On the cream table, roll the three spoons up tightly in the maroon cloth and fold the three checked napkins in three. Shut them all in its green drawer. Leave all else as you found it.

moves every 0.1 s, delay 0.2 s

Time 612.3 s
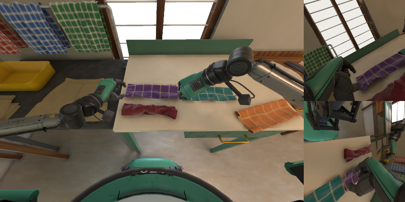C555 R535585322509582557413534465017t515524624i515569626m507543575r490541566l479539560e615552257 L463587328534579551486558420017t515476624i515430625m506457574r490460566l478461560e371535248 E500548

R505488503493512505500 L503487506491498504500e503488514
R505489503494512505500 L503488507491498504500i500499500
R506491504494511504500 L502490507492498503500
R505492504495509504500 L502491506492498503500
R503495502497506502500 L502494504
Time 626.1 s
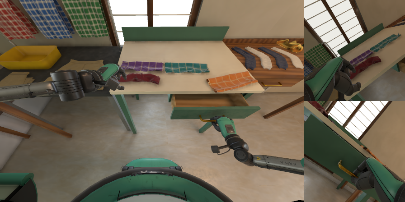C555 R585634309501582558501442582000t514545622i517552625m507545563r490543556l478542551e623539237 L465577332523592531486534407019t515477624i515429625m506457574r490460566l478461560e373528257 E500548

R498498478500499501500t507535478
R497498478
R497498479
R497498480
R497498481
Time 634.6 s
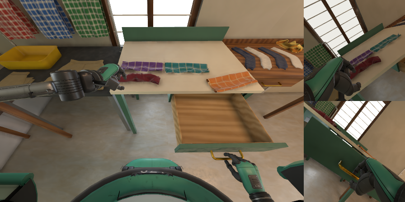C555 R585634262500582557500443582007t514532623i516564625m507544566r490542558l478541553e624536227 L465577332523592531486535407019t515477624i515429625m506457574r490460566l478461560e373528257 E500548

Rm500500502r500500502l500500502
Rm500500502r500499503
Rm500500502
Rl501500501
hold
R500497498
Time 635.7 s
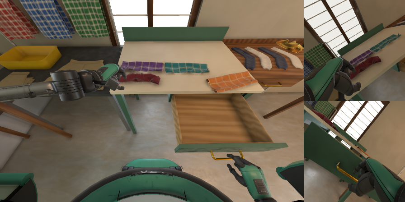C555 R585629258500582557501443582017t515525624i515570626m506544574r490540566l479539560e625533225 L465577332523592531486535407019t515477624i515429625m506457574r490460566l478461560e373528257 E500548

R514465501i500501500e496454491
R515464505
R515466508500500500500t501499500i500502500
R511475512
R507483518t500498500
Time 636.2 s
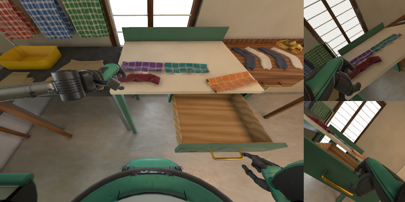C555 R591613258500582557501443582020t514523624i515572626m506544574r490540566l479539560e623513219 L465577332522592531486534407019t515477624i515429625m506457574r490460566l478461560e374528258 E500548

R504490529500499500500i500501500
R503493540499498500500t500498500i500501500 L500500500t500501500
R501495550498497501500i500501500
R500494555498497501500t500498500i500502500 Li500499500
R497494555498497501500 Lt500501500
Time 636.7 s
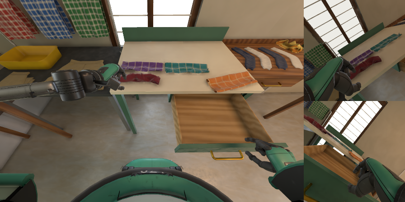C555 R594606270499583556500444583022t515521624i515573626m506544574r490540566l479539560e619501217 L465577332522592531486534407019t515477624i515429625m506457574r490460566l478461560e374528258 E500548

R495493552498497501500t500498501i500502500 L500500500t500501500
R490490546497497502500
R485487541496498502500t500498500i500502500 L500500502499500500500t500502500i499498500
R477482538495498502500i500500499 L500500504
R470479537494498502500t500498500i500501500 L500500506498501499500t500503500i500498500
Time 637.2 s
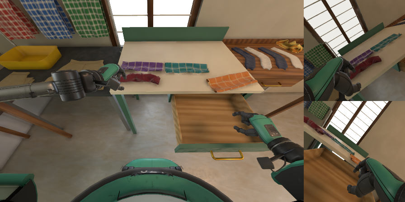C555 R591602298493585552496448585026t515518625i515576626m506544574r490540566l479539560e619503217 L465577332522593531486534407021t515478624i515428625m506457574r490460566l478461560e374528258 E500548

R464477536493497502500i500501500 L500501508498501499500
R460476535493497503500t501498500i500502500 L499501510497501499500t500502500i500498500
R457477534493498503500 L500501510497500499500
R457480533493498503500t500498500i500502500 L500501511497500498500t500502500i500497500
R457484532493498503500e506525534 L500502512497500499500i500498500
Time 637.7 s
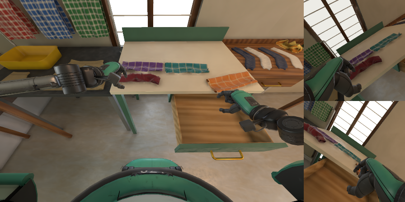C555 R574592316487590541494458591030t515516625i515578625m506544574r490540566l479539560e621505221 L465578336523593527486531406026t515482624i515425625m506457574r490460566l478461560e374528260 E500548

R460487531493498503500t500498500i500502500e508544529 L500502512497500499500t500503500i500497500
R467490525495499503500 L501501511497500499500
R475492520496500502500e501590506 L502500509497501499500i500499500
R478495517496500502500t500499500i500501500 L502501508497500500500t500502500i500499500
R469495520495499503500t500499500 L501501512497500499500i500498500
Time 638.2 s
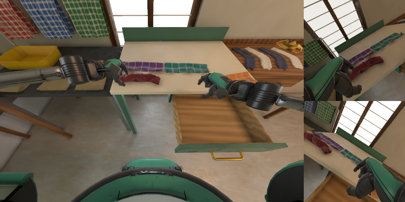C555 R554586330481594529492469595033t515514624i515580625m506544574r490540566l479539560e625523235 L465579341525594522486526404030t515484624i515421625m506457574r490460566l478461560e376527263 E500548

R461494523494498503500t500498500i500501500 L501502517496500499500i500499500
R455494525494498502500i500501500 L501504520495500498500t501502500i500498500e509494514
R456494525494498502500i500501500 L502504520494500499500
R458495524494499503500i500501500 L502503519494500499500t500502500i500498500
R460496522494499503500 L503503517495499499500
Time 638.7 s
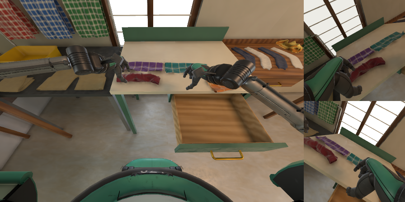C555 R539583339477595520492477597035t515512624i515581625m506544574r490540566l479539560e613562249 L466580347527595516486520403033t515486624i515420625m506457574r490460566l478461560e379526269 E500548

R461497521494499502500 L503503517496499499500
R463498521495499502500 L503504516496500499500
R465500521495500502500 L502505515496500499500
R468502520496500502500 L503505514496499499500
R470504518496500502500 L504505513496499499500
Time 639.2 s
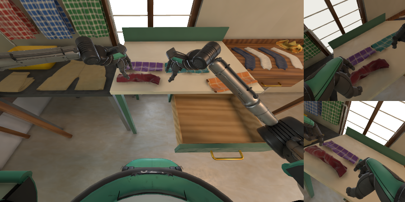C555 R517582352473596508490489599036t515512624i515582625m506544574r490540566l479539560e593571270 L467582357529596506487510401035t515488624i515418625m506457574r490460566l478461560e385524276 E500548

R471505517496500502500 L504505513496499499500
R472506516496500501500 L503506512497500499500
R474506515497500501500 L503506511497500499500
R476507514497500501500 L503505510497499499500
R479506513497500501500 L504504509497499500500
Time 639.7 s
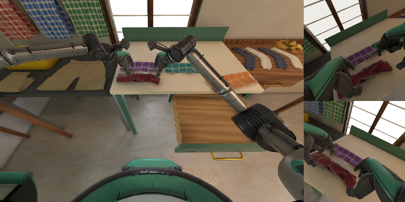C555 R502584361470596500490497599036t515512624i515582625m506544574r490540566l479539560e578571281 L469585363530595500488504401036t515488624i515418625m506457574r490460566l478461560e390525281 E500548

R486504508 L503503506e507496506
R494501503 Le503498503
hold
hold
hold
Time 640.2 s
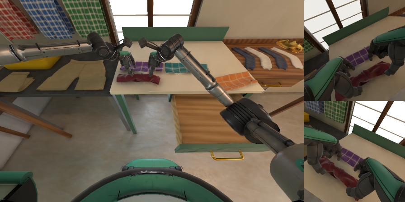C555 R494587365469595497490500599036t515512624i515582625m506544574r490540566l479539560e569570286 L470587366530595497489500401036t515488624i515418625m506457574r490460566l478461560e393524284 E500548

hold
R499504502 L501504502
R499508503e500499500 L501508504
R498512504 L501511506
R498512505500501501500 L501512506500500499500
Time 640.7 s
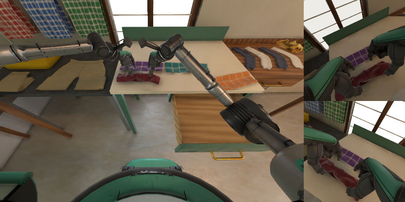C555 R494586365469595497490500599036t515512624i515582625m506544574r490540566l479539560e569570286 L470587366530595497489500401036t515488624i515418625m506457574r490460566l478461560e393525285 E500548

R498514504 L501514504
R499515503 L501515503
R500516502 L500516502
R500516501 L501516501
R500515500 L500516500
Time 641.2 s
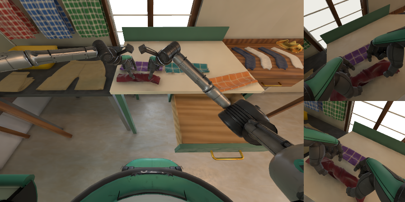C555 R493594367468595497491500600036t515512624i515582625m506544574r490540566l479539560e568571285 L471595369531595497489500401036t515488624i515418625m506457574r490460566l478461560e396528287 E500548

R500515500 L500515500
R500513500 L500513500e503502502
R500510500 L500511500
R500505500
hold
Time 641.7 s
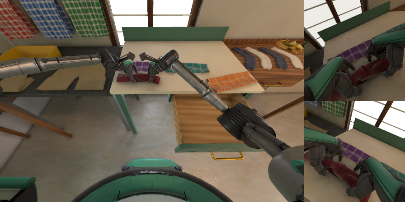C555 R493601368469595497491500600036t515512624i515582625m506544574r490540566l479539560e568574283 L471602369531595497489500401036t515488624i515418625m506457574r490460566l478461560e397531288 E500548

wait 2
R500500499 L500500500
L500501500
R500501500
Rt500502500i500498500 L501501499t500498500i500502500
R499500500t500505500i500496500 Lt500494500i500505500m500500499l500500499
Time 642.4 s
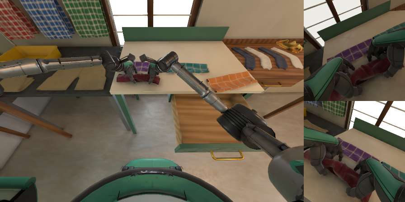C555 R493603368468595497491500600036t515512624i515582625m506544574r490540566l479539560e567574283 L471604370531595497489500401036t515488624i515418625m506457574r490460566l478461560e397532288 E500548

Rt500502500i500498500 L501501499t500498500i500502500m500499500l501500500
R500500499t500505500i500495500 L500501500m500499500
R500501499t500502500i500498500 L500501500t500499500i500502500m500500501
Rt500503500i500497500 L500501500t500496500i500505500m500501500
Rt500501500i500499500 Lt501490499i501511499m500501497r500500498l500500498
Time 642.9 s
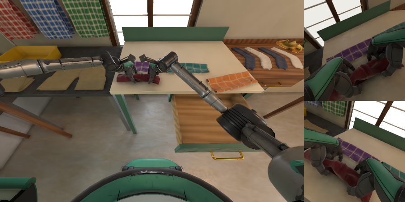C555 R493603368468595497491500600030t515516625i515577625m506544574r490540566l479539560e567574283 L471604369531595497489500401032t515485624i515421625m506456574r490460566l479461560e398532288 E500548

R499500500t500500499i499500500 Lt501483498i502516497r500500497l500500497
R499501501t500502500i500498500 Lt499500500i499500500m500500501r500500501l500500501
Rt500503500i500496500 L501501500t499504501i499494501r500500502l500500502
R500501500t500509499i501491499m500500498r500500498l500501498 Lt499509502l500500502
Rt501516497i502485497m500500497r500500497l501500497 Lt499506501
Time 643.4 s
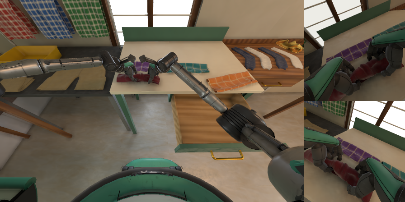C555 R493604368468595497491500600027t515517624i515576626m506544574r490540566l479539560e567574283 L471605369531595497489500401016t516475623i516431625m506457573r490460565l479461559e398532288 E500548

Rt500501500i500499500m500500501r500500501l501500500 Lt499501501i500502500
R500500500t499499501i499500501m500500502r500500502 Lt500495499i501505499m500500499r500500499l500500499
Rt500502500i500496500m500500499r500501500l500501500 Lt500489498i501511498m500500497r500500497l500500498
Rm500500497r500500497l500500497 Lt501482496i502516497l501500497
Ri501495499m500500497 L500500500t500490498i501509498m500500497r500500497
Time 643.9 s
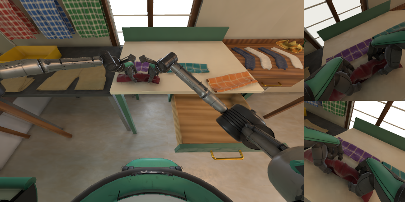C555 R493604368468595497491500600015t516526624i516568625m506544574r490540566l479539559e567574283 L472604370531595497489500401021t516478625i515428625m506457574r490460566l479461560e398532288 E500548

Rt499501500i499499500m500500497r500500497l500500498 Lt500490498i501509498m500500497r500500497l501499497
R500500500i499500500m500500497l500501498 L500499500500500500500t499511503i498490503m500500502r500500502l500500502
Rr500501498 L500500500t498513503i497487503m500500502r500500502l500500502
L500501500t498514503i497486503
R500501500 Lt499508501i499496500m500500502r500500502l500500502
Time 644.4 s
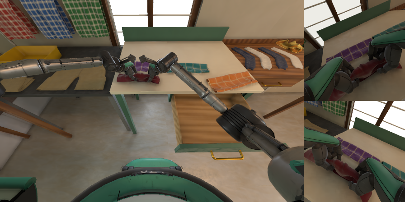C555 R493604368468595497491500600009t516529623i515562624m506544569r490540562l479540555e567574283 L472605369531595497489500401006t516468623i516437625m506457571r490460563l479460557e398532288 E500548

Rt500499501i500501501m500500501r500500501l500500501 Lt499506501
Ri500502501m500500502l500500502 Li500502500
Rt500501500i500499500r500500502 Lt499500500i500504500
R500501500t499503500i500496499r499500500 Lt500497499i501503499
Rm500500499l501500499 L500502499t500490498i501508498m500499499r500500498l500500498
R500500500r500500499 Lt501484496i502513496m500500497r500500497
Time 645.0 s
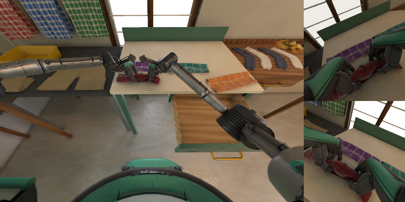C555 R493604368468595497491500600009t516529624i516563625m507544570r490541562l478540556e567574283 L471604370531595497489500401016t515475625i515430626m507457574r490460566l479461560e398532288 E500548

Rt500501500i500499500 Lt501483495i502514496m500500497l501500497
L500500501t500491498i501508498m500500497r500500497
Rm500500501r500500501l500500501 Lt500498500i500501501m500500497r500500497l501499498
Rm500500502 Lt500500501i500499501m500500497r500500497l500500498
Ri500500501r500500502l500500502 L500500500t500501501i500498501m500500497r500500497l500500498
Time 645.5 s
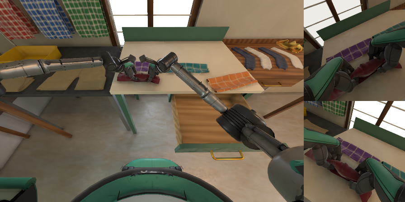C555 R493604368468595497491500600007t516530624i516561625m507544569r490541561l479540555e567574283 L471605369531595496489500401000t516460621i517444622m507457571r490460563l479461557e398532288 E500548

Rt499500500m500500502 L500501500t499502501i499498501m500500497r500500497l500500498
L500502500t499502501i499497501m500499498r499499498
Rt499501500i500499499r500500501l500499501 Lr499498500l500499499
Rm500500501 L501502499t500502501m500500501l500500501
Rt500501500 Lt499503501m500500503r500499502
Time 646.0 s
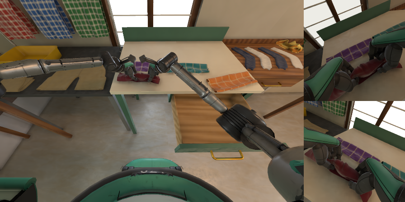C555 R493604368468595497491500600007t515531624i516561626m507543571r490541563l479540557e567574283 L471605370531595497489500401000t516462622i516441624m507456566r490460559l479460554e398532288 E500548

Ri500499500 Li500498501m500500502r500500502
Ri500500501m499500501r500500501 L500502500t499504501m500500502l500500502
Rt500502500m499500502r500500502l500500502 Lt499505502m499500506r500501506l500501505
Rt500503499i500497499l500500501 Lt500501501i499500500r500501505
Rt500509498i501492497m500500499r500500499l501500499 L500501499t500494499i500506498m500500502r500500502l501500501
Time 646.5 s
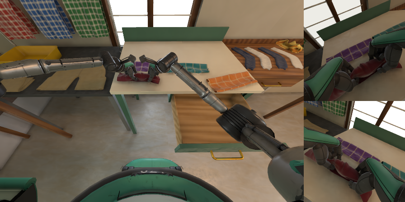C555 R493604368468595497491500600006t515531624i516561626m506543572r490541565l478539558e567574283 L472605370531595497489500401000t516462623i516440625m507456569r490459561l478460556e398532288 E500548

Rt501512497i502488496m500500497r500500497l501501497 L500502499t501488496i502513496m500500497r500500497l501499497
Rt500508498i501493498 Lt501487495i502513495r500500497l501499497
Rm500500497r500500497l501500497 Li502511496m500500497r500500497l501500498
Rm500500497r500500497l500500498 Lt501489496m500500497r500500497l500500498
Rm500500497l500500498 Lm500500497l500500498
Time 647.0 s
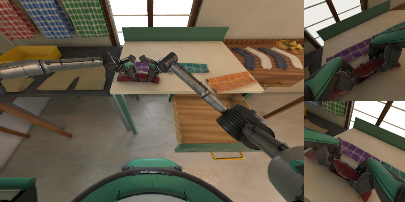C555 R493604368468595497491500600004t516533624i516560625m506544571r490541563l479540557e567574283 L472605369531595497489500401000t516459623i516444623m506456570r490460562l479460556e398532288 E500548

Rm500500497r500500497l500500498 Lm500500497r500500497l500500498
Rt500507498i501492498m500500497l500501498 L500500500m500500497r500499497l500499498
Rm500500497r499501497l500501498 Lt501489496m500500497l500499498
Ri501494498m500500497l500501498 L500501500m500500497r500499498l500499498
R500500500t500506499i501494498 Lm500499498r500499498
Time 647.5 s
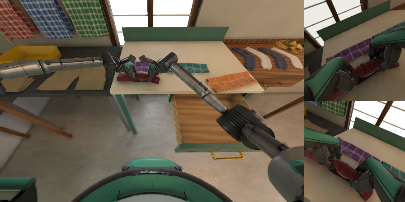C555 R493604368468595497491500600000t516536623i516557624m506544567r491540559l479540553e567574283 L472605369531595497489500401000t516459623i517444623m506456566r490459559l479460553e398532288 E500548

Rt500507499m500501498r500501499l500501499 Lm500499498l500499499
Rt500507498i501493498r500501499 Lr499499499
Rt500505499i501495499 Lr499499499
Rr500501499
Rt500505498i501494498
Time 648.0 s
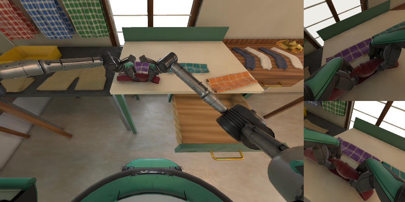C555 R493604368468595497491500600000t516536624i516557625m506545563r490542557l478542551e567574283 L472605369531595497489500401000t516459623i517444624m506455563r490458556l478458551e398532288 E500548

Rt500506498r500501500
L500500500
R500497500 L500497500
R500493499i501493498 L500493500
R500489499 L500488500t500491497i501508497
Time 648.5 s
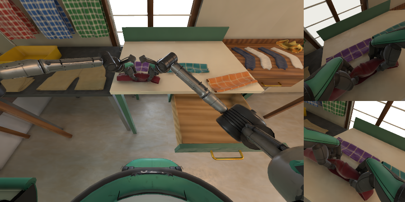C555 R493604368468595497491500600000t516536623i516557625m506545563r490543556l478542551e567574283 L472605369531595496489500401000t516459623i517444624m506455562r490457556l478458551e398532288 E500548

R500487499t500507498 L500485499500500500500t500496499i500504499
R500485499500500499500r500500499 L500484499t500498500i500502500
R500484498i501492497 L500483498m500500501
R500483499t500508498 L500483498t500495498i501505498
R500484499 L500483499t500492497i501507497
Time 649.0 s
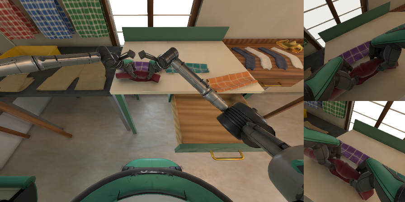C555 R493598367469595497491500600000t516537623i516557625m506545563r490543556l478542551e567573284 L471599369531595496489500401000t516460623i516443624m507455562r490457556l478458551e397530287 E500548

R500485498i502491497 L500485499t501490497i502509497
R500487498499499500500t500508497 L500486499t501489496i502510497
R500488499t500509497i502490497 L500488498t501488495i502512496
R499490499 L500489499t501487495i502513495m500500499
R500494499i501489496 L500493499
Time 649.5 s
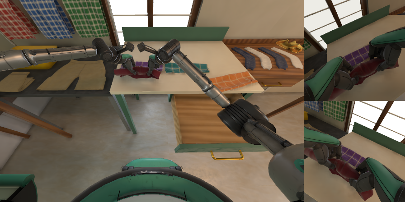C555 R493591367469595497490500600000t516537624i517557625m506545563r490543556l478542551e567571285 L471592368531595496489500401000t516459623i517444624m507455563r490457556l478458551e395528286 E500548

R500497499t500510497
Rt500511496i502488495
hold
Rt500512496i502487495
Rt500512496i502486495
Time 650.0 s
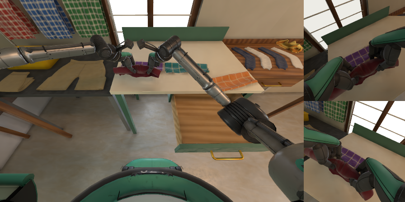C555 R493589366469595496490501600000t516537623i516557625m506545563r490543556l478542551e567570286 L471589368531595496489500401000t516459623i517444624m507455562r490457556l478458551e395527286 E500548

Rt500514495i502485494
Ri503484494
hold
hold
B500494500
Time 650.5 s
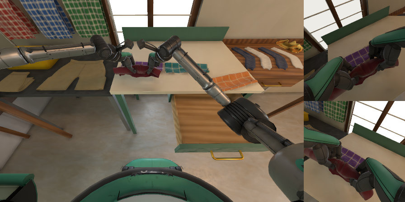C555 R493589366469595496490501600000t516538623i516557625m506545563r490543556l478542551e567570286 L471590368531595496489500401000t516459623i517444624m507455562r490457556l478458551e395527286 E500548

B499485500
L502499500500500501500 B499473500
B499462500
B499452500
B499445500
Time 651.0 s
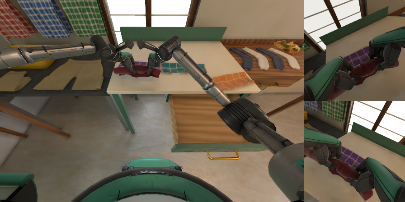C555 R493589366470595496490501600000t516538623i517557625m506545563r490543556l478542551e569570286 L472590368531595496489500401000t516459623i517444624m507455562r490457556l478458551e396527286 E500548

B499440500
B499437500
B499436500
B499437500
B499440500
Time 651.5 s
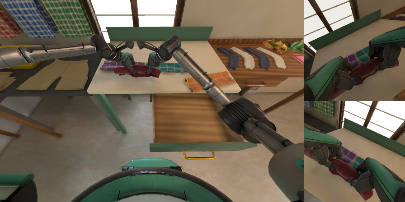C555 R493589366469595496490501600000t516538623i517557625m506545563r490543556l478542551e564570286 L472590368530595496489500401000t516459623i517444624m507455562r490457556l478458551e392527286 E500548

B498445500
B499452500
B499461500
B500472500
B499484500
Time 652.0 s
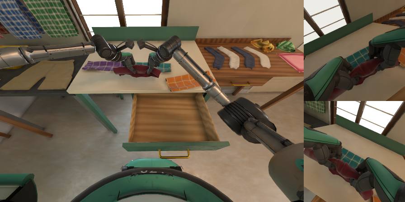C555 R493589366469595497490501600000t516538623i517557625m506545563r490543556l478542551e564570286 L471589368530595496489500401000t516459623i517444624m507455562r490457556l478458551e392527286 E500548

hold
hold
hold
hold
hold
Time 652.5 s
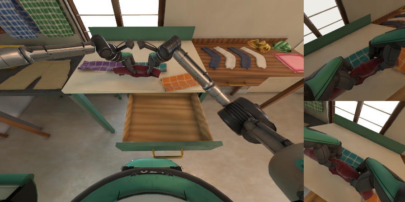C555 R493589366469595496490501600000t516538623i517557625m506545563r490543556l478542551e567570286 L471590368530595496489500401000t516459623i517444624m507455562r490457556l478458551e395527286 E500548

hold
hold
hold
hold
hold
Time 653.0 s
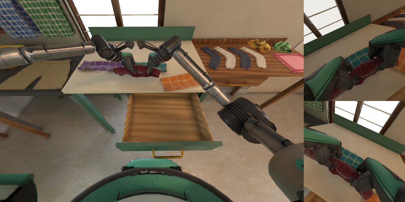C555 R493589366469595496490501600000t516538623i517557625m506545563r490543556l478542551e567570286 L471590368530595496489500401000t516459623i517444624m507455562r490457556l478458551e395527286 E500548

R503500494 L503499494
R506500489 L506499489
R508500485 L508499485
R508499484499500500500 L508499485
R508500483 L508499484499500500500
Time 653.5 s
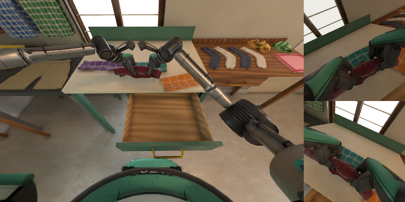C555 R494589364469595497490500600000t516538623i517557625m506545563r490543556l478542551e569571285 L473590365530595496489500401000t516459623i517444624m507455562r490457556l478458551e394527285 E500548

R509500483499500500500 L509499483
R510500483499500500500 L510499482499500500500
R511500482 L510500481499500500500
R511500481498500500500 L511500480498500500500
R511501480 L511500480e500497500
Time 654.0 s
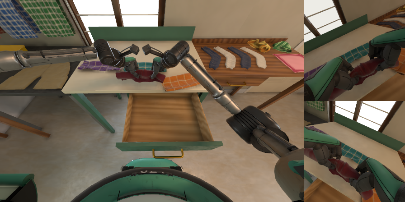C555 R499589355469595496491501600000t516538623i517557625m506545563r490543556l478542551e575574280 L477590357530595495489499401000t516459623i517444624m507455562r490457556l478458551e393527284 E500548

R512501480498500500500 L511500480498501500500
R512501479498499500500 L512500480
R513501479498499500500 L512500479498500500500
R513501479498500500500 L513501478498500501500
R513502478497500500500 L513501478498500501500
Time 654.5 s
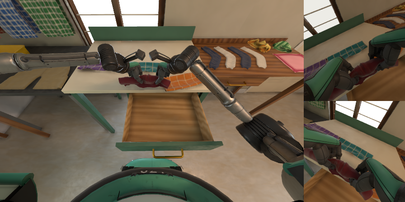C555 R505589345469595493491504599000t516538623i517557625m506545563r490543556l478542551e582576274 L483590347530595493488496401000t516459623i517444624m507455562r490457556l478458551e393526284 E500548

R514502478497500500500 L514502479497500500500
R515504478497500499500 L515504478497500500500
R515507478497500499500e519497484 L516506478497500500500e507500506
R517510478497499500500 L516509477497500500500e509501507
R518513477496499500500 L517512477497500500500e511503508
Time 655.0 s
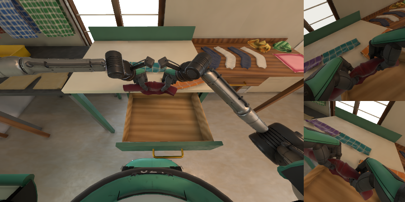C555 R512591333470595489491508599000t516538623i517557625m506545563r490543556l478542551e590577267 L490592335529595489489491401000t516459623i517444624m507455562r490457556l478458551e394527285 E500548

R517516477495500500500 L517516477496501501500
R516517479495500499500 L516517479496501501500
R514520480496500499500 L514519480495500500500
R512521482496499499500 L512520482495500500500
R509521484495500500500 L509520484495500500500
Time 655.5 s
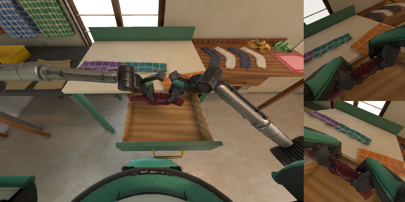C555 R519597323470594484491514599000t516538623i517557625m506545563r490543556l478542551e600575256 L498598325529594483488486402000t516459623i517444624m507455562r490457556l478458551e400530290 E500548

R506521486495500500500 L506520487495500501500
R503523488494500499500 L503522488495500501500
R502525489493499499500 L502524490494500501500e506509503
R501527491493499499500 L501526491493500500500e506509502
R500528492493500499500 L500527492493500500500e506512501
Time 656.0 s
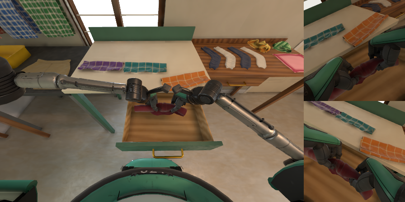C555 R523609315471592475491524597000t516538623i517557625m506545563r490543556l478542551e604575249 L502610316528593474489476404000t516459623i517444624m507455562r490457556l478458551e404536292 E500548

R500527494494500499500 L500527494494500501500e506512501
R500527494495500500500 L500527496496500501500e506513501
R500525498 L500525499498500500500e506512501
R500524502499500500500 L500524502e506512500
R500522507 L500521508e507510501
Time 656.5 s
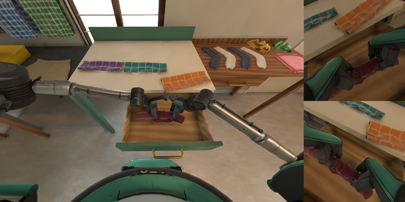C555 R524622311472590466491533594000t516538623i517556625m506545563r490543556l478542551e602577247 L502623313527590465489467406000t516459623i517444624m507455562r490457556l478458551e408541293 E500548

R500520511 L500519511
R500517513 L500516514
R500512514501500500500 L500511514
R500509515502500500500 L500508515502499500500
R500507515503500500500 L499507516503499500500
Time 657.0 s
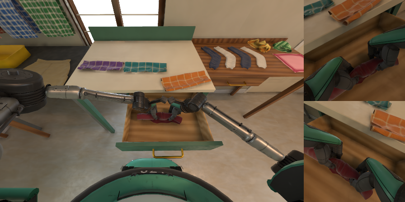C555 R524633315472589465491534594000t516538623i517556625m506545563r490543556l478542551e599580247 L502634317527589464489466407000t516459623i517444624m507455562r490457556l478458551e411546293 E500548

R500505516504500500500 L500505517504500499500
R500504516504500500500 L500504516505500499500
R500503516505500501500 L500502516505500500500
R500502515504500501500 L500501515504500500500
R500500510503500500500 L500499510
